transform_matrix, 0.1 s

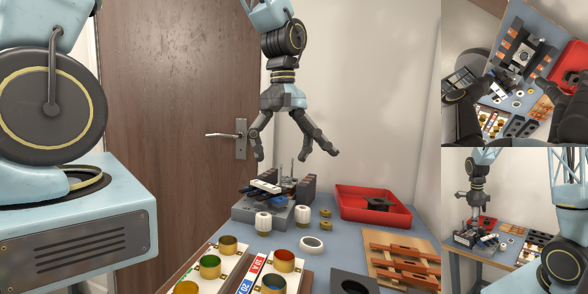R 553 41 143, 2 -1 -100, 82 -57 2, 86, tips 0 -55 176, 30 124 157, 0 54 179, -30 122 159. Camera 88 -397 264, 53 83 -17, 84 -54 0
matrix: 0.574 0.818 0.021 0.553 0.819 -0.574 -0.011 0.041 0.003 0.024 -1.000 0.143; gripper: 0.086; thumb: 0.000 -0.055 0.176; index: 0.030 0.124 0.157; middle: 0.000 0.054 0.179; ring: -0.030 0.122 0.159

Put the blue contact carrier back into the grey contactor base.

matrix: 0.277 0.961 0.022 0.541 0.961 -0.277 -0.003 0.037 0.003 0.022 -1.000 0.148; gripper: 0.107; thumb: 0.000 -0.067 0.176; middle: 0.000 0.066 0.179; ring: -0.030 0.125 0.156
